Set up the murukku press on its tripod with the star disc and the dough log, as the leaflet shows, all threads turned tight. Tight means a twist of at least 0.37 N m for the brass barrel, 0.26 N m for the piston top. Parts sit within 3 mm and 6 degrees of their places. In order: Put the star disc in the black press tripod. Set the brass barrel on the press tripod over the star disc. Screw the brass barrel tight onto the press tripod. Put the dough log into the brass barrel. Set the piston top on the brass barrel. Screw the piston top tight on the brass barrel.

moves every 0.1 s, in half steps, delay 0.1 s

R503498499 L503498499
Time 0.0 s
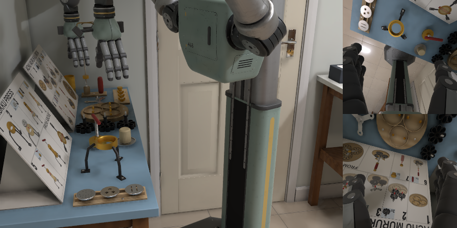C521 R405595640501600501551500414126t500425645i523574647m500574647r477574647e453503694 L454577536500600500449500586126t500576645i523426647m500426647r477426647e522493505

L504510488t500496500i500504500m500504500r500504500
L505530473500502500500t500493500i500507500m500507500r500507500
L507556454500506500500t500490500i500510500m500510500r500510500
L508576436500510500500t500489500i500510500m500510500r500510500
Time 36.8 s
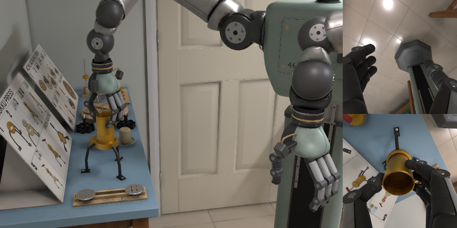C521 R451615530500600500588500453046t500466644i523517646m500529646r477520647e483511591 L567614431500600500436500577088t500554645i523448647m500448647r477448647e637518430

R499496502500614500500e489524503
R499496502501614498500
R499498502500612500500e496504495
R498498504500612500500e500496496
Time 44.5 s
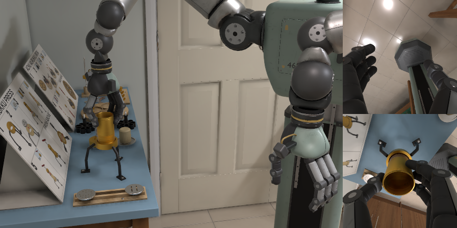C521 R451615531500600500579500561046t500466645i523519647m500530646r477520646e487504586 L567614431500600500436500577088t500554645i523448647m500448647r477448647e637518430

R503496499500608500500
R503496499500608500500
R502496501500608500500e489524508
R502496501500612500500
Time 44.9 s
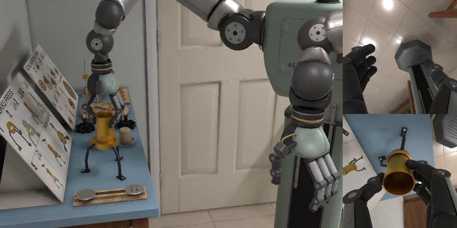C521 R451615530500600500599500485046t500466645i523519647m500530646r477520647e484510590 L567614431500600500436500577088t500554645i523448647m500448647r477448647e637518430

R502496501500610500500
R502496501498610499500
R501496503498608499500
R501496503500610500500e491516500
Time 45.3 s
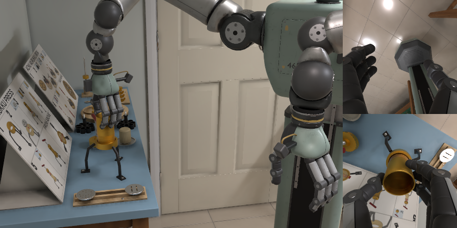C521 R451616530500600500556500417046t500466645i523519647m500530646r477520647e482516593 L567614431500600500436500577088t500554645i523448647m500448647r477448647e637518430

R501496503500610500500e499494490
R501496503500602500500
R501496503500590500500e496506495
R501498503500574500500e501490489
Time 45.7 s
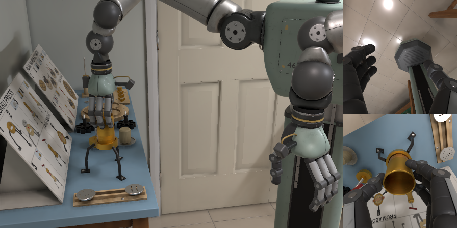C521 R450616530500600500479500402046t500466644i523518647m500530647r477521647e481518594 L567614431500600500436500577088t500554645i523448647m500448647r477448647e637518430

R498498504500562500500i500494498m500489498r500486496
R497496505500548500500
R497496505500536500500e497502496
R499496506500522500500
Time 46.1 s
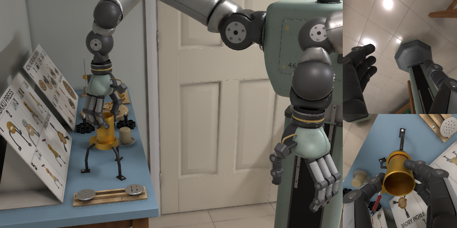C521 R450616530500600500438500421046t500466644i523515646m500530647r477522647e481518593 L567614431500600500436500577088t500554645i523448647m500448647r477448647e637518430

R499496506500512500500
Ri500498498m500489497r500485495
hold
R504498502500500500500
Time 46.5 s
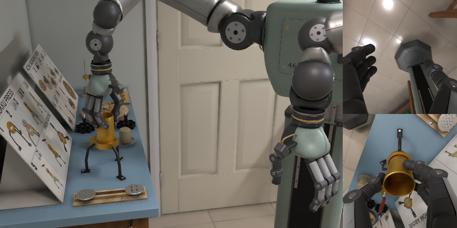C521 R451616529500600500432500427046t500466644i523514646m500530647r477523647e481518593 L567614431500600500436500577088t500554645i523448647m500448647r477448647e637518430

hold
hold
hold
hold
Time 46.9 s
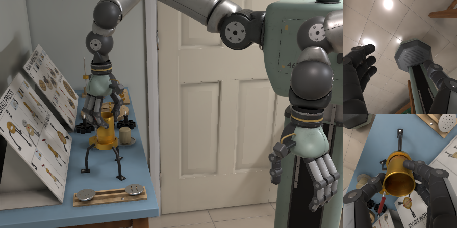C521 R451616529500600500433500426046t500467644i523514646m500530646r477523647e481518593 L567614431500600500436500577088t500554645i523448647m500448647r477448647e637518430

R504498502500500500500
hold
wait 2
R500496504500506500500t500512498i500499500m500493499r500490497
R498496508t500503500i500499500m500498500r500498500
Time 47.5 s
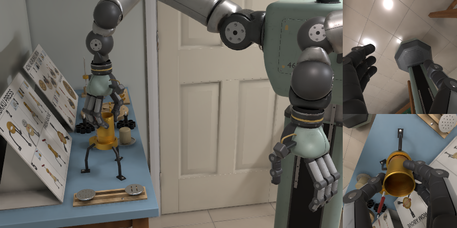C521 R451616529500600500434500425046t500467644i523515646m500530646r477523647e481518593 L567614431500600500436500577088t500554645i523448647m500448647r477448647e637518430

Rt500499500i500501500m500501500r500501500
R495494509
R485488519499506502500t500499500i500502500m500501500
R470484534499508502500t500499500r500500499
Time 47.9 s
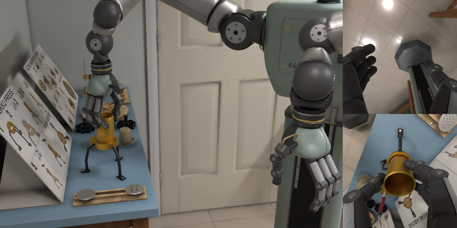C521 R451616530501600500433500426049t500465645i523515646m500532647r477525647e481518593 L567614430500600500436500577088t500554645i523448647m500448647r477448647e637518430

R452490563501508503500t500496500i500502499m500503500r500503500
R442504589502510501500t500493500i500503498m500507500r500509500
R461514611500512500500t500490500i500508497m500510500r500515500e524494540
R486516613499514502500t500489500i500518499m500512500r500516500e539482551
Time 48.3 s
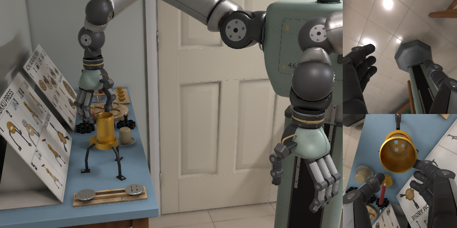C521 R441615541500600500428500430055t500462645i523525647m500534647r477527647e483518599 L567614430500600500436500577088t500554645i523448647m500448647r477448647e637518430

R521514612501514503500t500489500i500519500m500511500r500515500e549476556
R547514603501514503500m500507500e559472559
R565518594499514502500t500496500m500503500
R571524579499514502500t500499500m500500499
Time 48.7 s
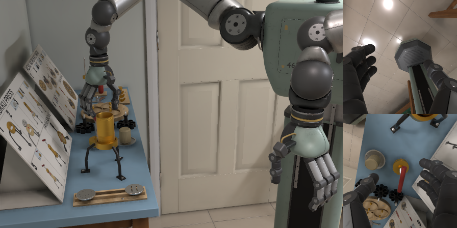C521 R444619565499600499421498439079t500450645i523544646m500547647r477545647e495512612 L567614431500600500436500577088t500554645i523448647m500448647r477448647e637518430

R559542559500514500500t500502500m500499500
R542560541500512500500t500503500
R521560520500510500500
R511550508
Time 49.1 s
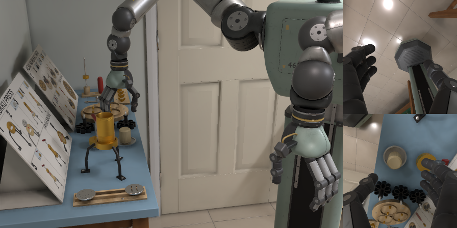C521 R457628578498600498415497447079t500450645i523546646m500547647r477546647e504511620 L567614431500600500436500577088t500554645i523448647m500448647r477448647e637518430

R505526503
hold
hold
hold
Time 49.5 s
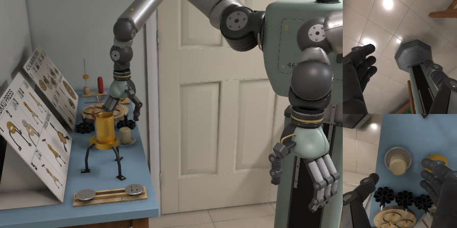C521 R458635579498600498414498449077t500451645i523546646m500546647r477546647e502514620 L567614431500600500436500577088t500554645i523448647m500448647r477448647e637518430

R502510501t500501500i500498500m500498500r500499500
R502522501t500505500i500494500m500495500r500496500
R504526500t500508500i500491500m500492500r500492500
R504526502t500511500i500489500m500490500r500489500
